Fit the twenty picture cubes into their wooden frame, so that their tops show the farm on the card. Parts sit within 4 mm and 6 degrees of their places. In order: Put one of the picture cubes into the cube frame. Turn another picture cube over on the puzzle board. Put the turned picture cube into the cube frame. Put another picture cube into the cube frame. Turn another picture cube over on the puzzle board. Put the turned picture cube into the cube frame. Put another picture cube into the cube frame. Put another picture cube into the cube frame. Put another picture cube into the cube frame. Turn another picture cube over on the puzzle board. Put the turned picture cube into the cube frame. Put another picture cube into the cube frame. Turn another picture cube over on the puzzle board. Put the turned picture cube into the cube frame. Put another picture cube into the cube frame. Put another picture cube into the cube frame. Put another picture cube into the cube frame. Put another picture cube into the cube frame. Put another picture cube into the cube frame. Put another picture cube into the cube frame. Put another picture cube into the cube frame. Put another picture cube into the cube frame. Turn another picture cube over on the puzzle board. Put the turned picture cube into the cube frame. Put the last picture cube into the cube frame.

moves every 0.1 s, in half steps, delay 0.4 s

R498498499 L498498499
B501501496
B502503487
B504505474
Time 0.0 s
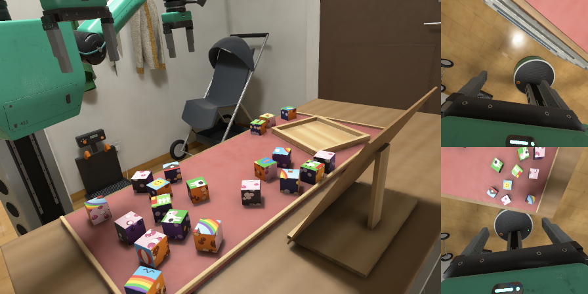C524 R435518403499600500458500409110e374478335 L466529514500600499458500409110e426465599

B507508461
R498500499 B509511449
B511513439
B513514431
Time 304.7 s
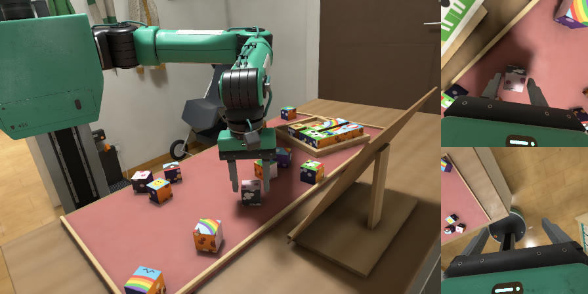C524 R376518345500600500412500453110e285484347 L509589389500600500401500511040e522527481

L498460501
L498440501
L499432504500498500500
L498444517506486498500
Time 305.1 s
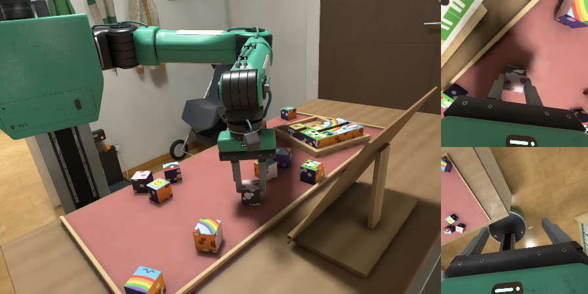C524 R376518345500600500412500453110e285484347 L509588389500600500401500511039e522527480

L498464532512470499500e502482506
L496478559521446501500e503482512
L492484583528424505500
L489490594531414508500
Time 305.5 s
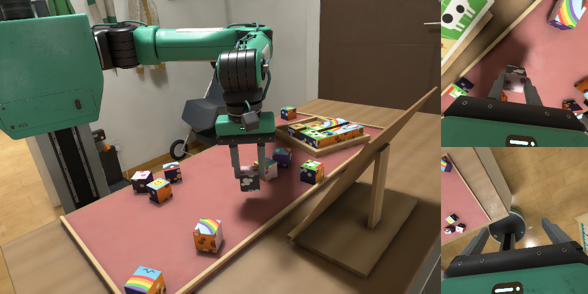C524 R376518345500600500412500453110e285484347 L509576390500600501400500507039e523523481

L487492595531410514500
L484498594528412519500
L484498592525410524500e500502583
L483498588520410528500e495498597
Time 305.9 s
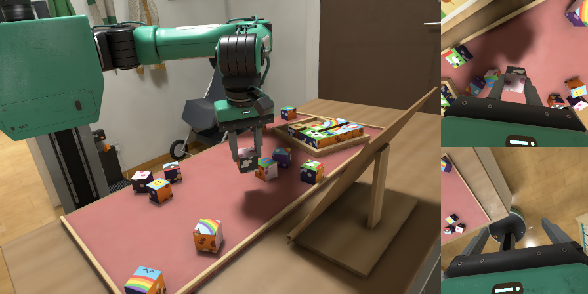C524 R376518345500600500412500453110e285485347 L508573402494599515406500467039e523521487

L482496584517410531500e489494611
L483498581511412532500e479492628
L484496579505412534500
L486500576499410535500
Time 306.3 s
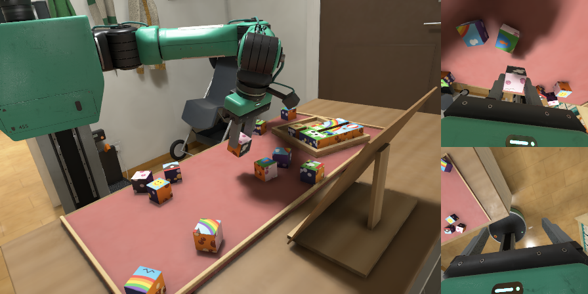C524 R376518345500600500412500453110e285484347 L505573421467592522444500417039e523521505

L488504570496414532500
L492504554494432524500
L495508535494456516500
L496534516496478509500
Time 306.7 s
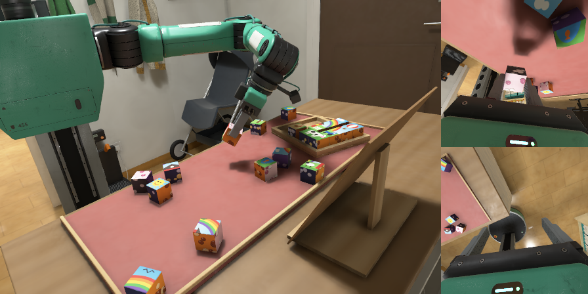C524 R376518345500600500412500453110e285484347 L502572437439580497504500400039e516518534

L497560505499492502509
L499564502
L501552502
L507536509
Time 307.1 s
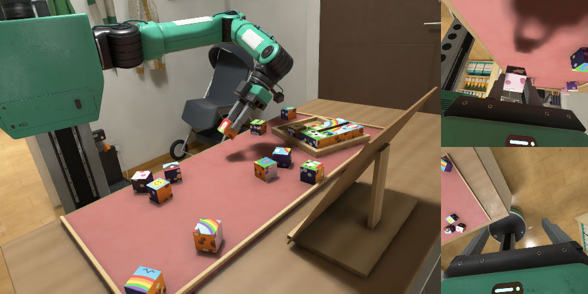C524 R376518346500600500412500453110e285484347 L500576447435568466547500411039e508513550

L516524512
L521520515
L520524513502500499512
L510516508
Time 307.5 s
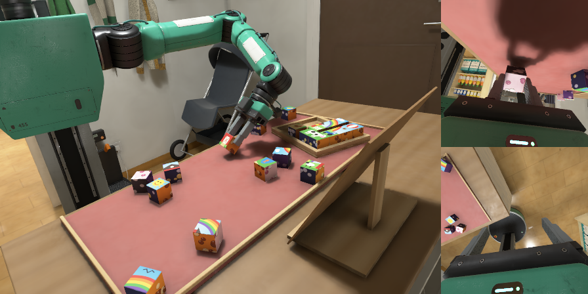C524 R376518345500600500412500453110e285484347 L501588448435568466547500412040e509514547

L503506503
hold
L496496501501500498500
L496496501505502488500
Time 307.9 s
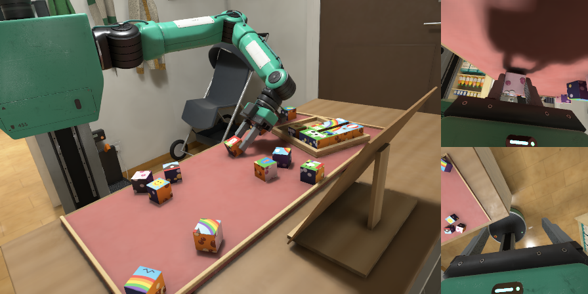C524 R376518345500600500412500453110e285484347 L505592450435568465547500412051e510515547

L496494499512502474500
L496492499523500454500
L494490500533500437500
L495488497536500428500
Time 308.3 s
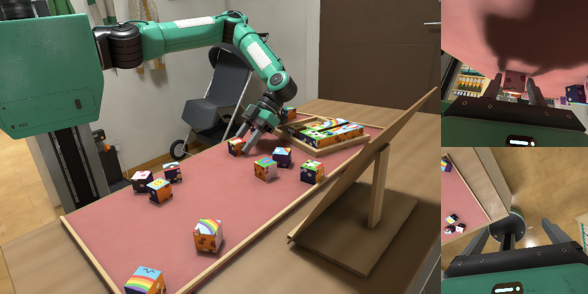C524 R376518345500600500412500453110e285484347 L505592450436569466547500412052e510515547

L496488495535500430500
L499490496526500443500
L499492498519500462500
L501494502509500481500
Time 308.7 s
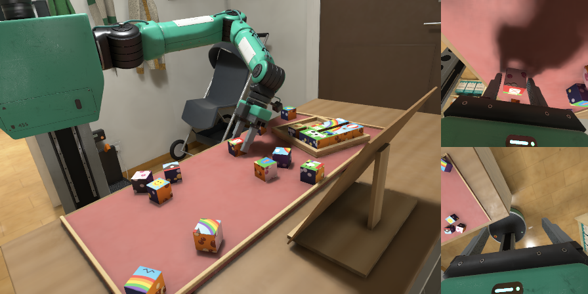C524 R376518346500600500412500453110e285484347 L504591450464592482546501411052e510514546

hold
L499498502499500498500
hold
hold
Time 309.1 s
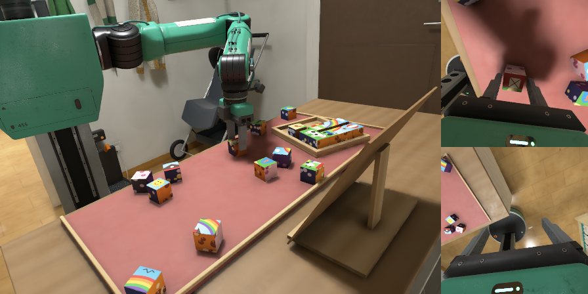C524 R376518345500600500412500453110e285484347 L504589449498600500547501412052e514517540

L497498503500498500500
L497498505500498500483
hold
hold
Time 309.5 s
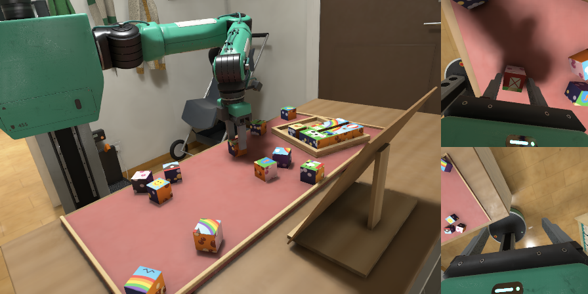C524 R376518345500600500412500453110e285484347 L504589449500600500547500412052e514517540

hold
L498494501
L498478501
L498460501
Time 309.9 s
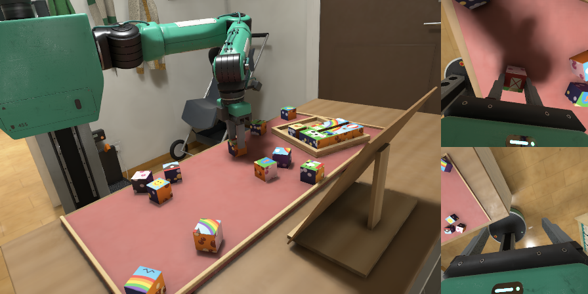C524 R376518345500600500412500453110e285484347 L504589450500600500548500412039e513517540

L499442502
L501434502
L514444506
L535460513
L568474527502502499500
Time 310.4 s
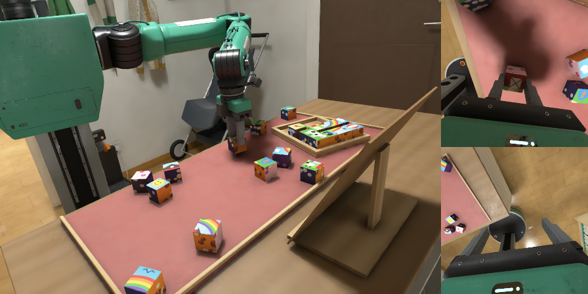C524 R376518345500600500412500453110e285484347 L504584450500600500547500412039e513516541

Re504500499 L595482536502506499500e485498527
L609490543e485500527
L611496542500504500500e489500520
L609498543500506500500
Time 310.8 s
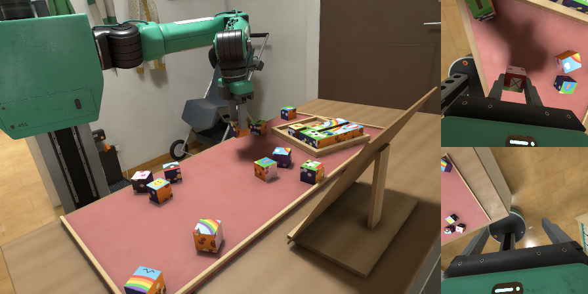C524 R376518345500600500412500453110e285484347 L509574452500600500547500412039e511514545

L609498543499506498500
L609504543501504498500
L606508539501504498500
L581510532501504498500
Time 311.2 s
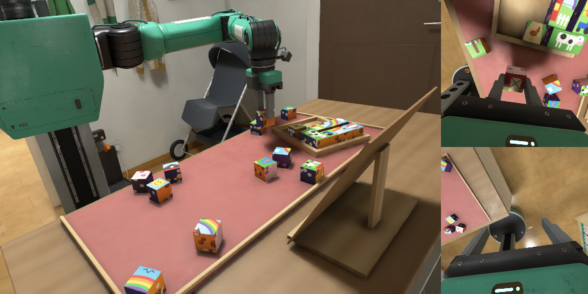C524 R376518346500600500412500453110e285484347 L532572460499600500544501410039e508514550

L553508521
L524504510499502498500
hold
hold
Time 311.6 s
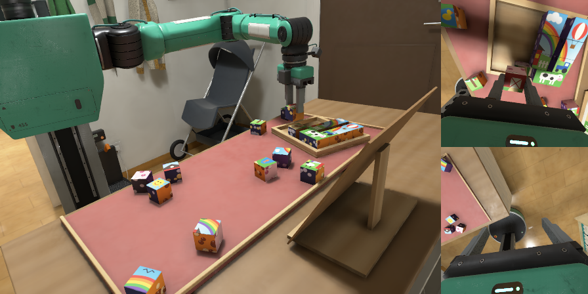C524 R376518345500600500412500453110e285484347 L554573469499600500541501409039e508513549

hold
hold
hold
L498496499
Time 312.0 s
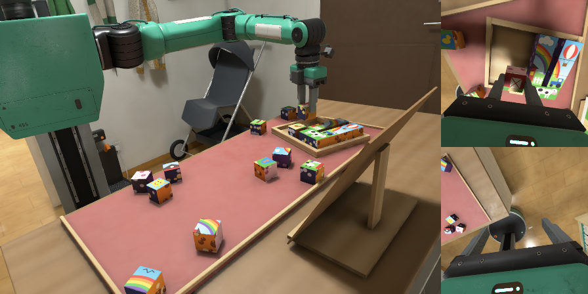C524 R376518345500600500412500453110e285484347 L559575471500600500540500408039e509513548

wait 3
L498518501
L498538501
L498548501
L498546501
